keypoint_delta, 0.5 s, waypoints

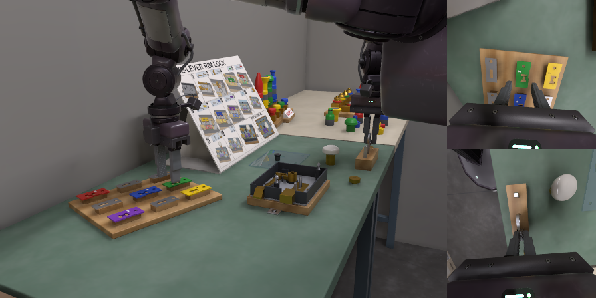R 392 301 1101, 0 100 1, -89 -1 46, 9. L -128 308 872, 0 100 0, 67 0 -74, 42. Base. Camera 1208, -1 28 96, 100 2 0

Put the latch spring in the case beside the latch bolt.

R342468474493501502508501494 L499500500 B500500500
